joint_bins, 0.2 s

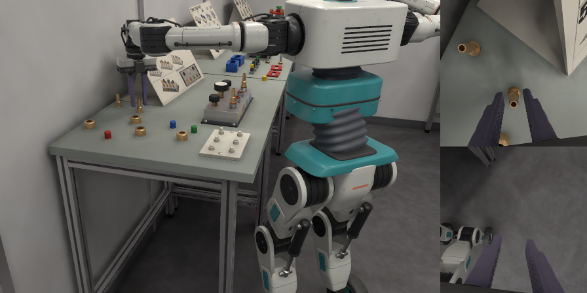R joints 112 92 -90 126 -77 108 39, 299 -399 1028, 0 0 -100, -5 -100 0, 40. L joints 85 75 -89 80 89 -85 7, 452 525 897, 0 0 -100, 3 -100 0, 32. Torso joints 364. Base. Camera -928 835 1390, 82 -38 -43, -41 -91 2

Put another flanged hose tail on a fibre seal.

128 128 128 128 128 128 128 79 128 128 128 129 127 128 128 13 128 128 128 128
